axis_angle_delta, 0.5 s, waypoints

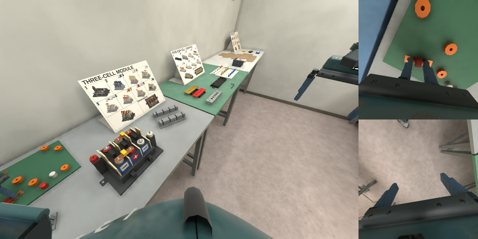R 451 -387 297, -1 -1 -100, 71 70 -1, 110. L 176 604 24, 0 1 -100, 99 -14 0, 27. Base. Camera 113 8 496, 75 8 -66, 10 -99 0

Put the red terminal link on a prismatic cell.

left position: 0.0 -0.1 0.1; rotation: 0.17 -0.98 0.02 0.1; gripper: 0.0
base: 0.0 0.0 0.0
